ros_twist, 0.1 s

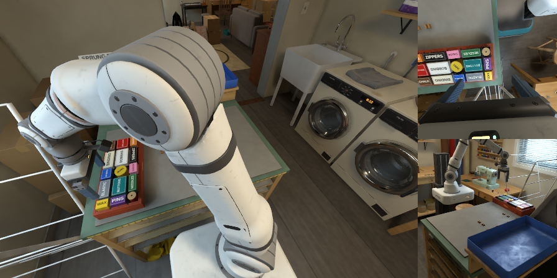R 360 388 242, 0 1 -100, -100 3 0, 110. Base. Camera 0 126 715, 65 -20 -73, -30 -95 0

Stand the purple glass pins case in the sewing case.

finished: true
